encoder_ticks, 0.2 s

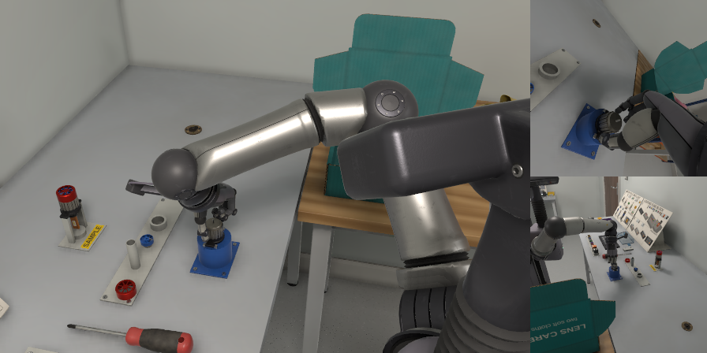R joints 145 37 40 104 -78 -99 134, 463 -233 78, 0 1 -100, 0 -100 -1, 27, tips 12 12 104, 13 67 106, 6 36 62, -8 33 55. Torso joints 589. Base. Camera 103 297 658, 36 -72 -60, -89 -45 1
3694,2466,2504,3232,1165,919,3571,27,12,12,104,13,67,106,6,36,62,-8,33,55,589,0,0,2048

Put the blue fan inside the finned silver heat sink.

3714,2479,2518,3244,1150,912,3582,27,13,12,104,13,67,106,6,36,62,-8,34,55,590,0,0,2048
